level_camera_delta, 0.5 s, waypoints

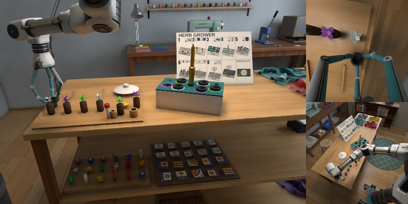R -447 361 854, -1 100 0, -96 0 27, 39, tips 0 -25 199, 23 14 199, -23 14 199. Base. Camera 408, -1 41 91, 100 2 0

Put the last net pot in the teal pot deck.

R503482500500500500485t500508498i491494497m509495497 B500500500
